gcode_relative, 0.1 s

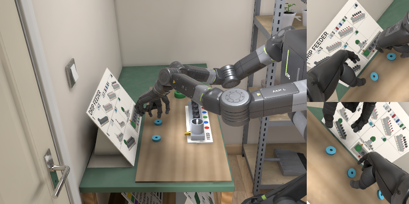R 604 -181 72, -1 1 -100, 98 22 0, 41, tips 15 8 124, 15 85 125, 7 44 74, -10 40 66, -21 39 60. L 636 -54 146, 0 0 -100, -92 39 0, 62, tips 15 -8 125, 24 -85 126, 6 -85 125, -10 -40 66, -21 -39 60. Base. Camera 565 1095 843, 4 -87 -49, -100 -1 -7

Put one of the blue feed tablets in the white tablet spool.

T1 G91 G1 X0.0 Y0.0 Z0.0 A0.0 B0.0 C0.0 S41.3
T2 G91 G1 X0.0 Y0.0 Z0.0 A0.0 B0.0 C0.0 S62.3
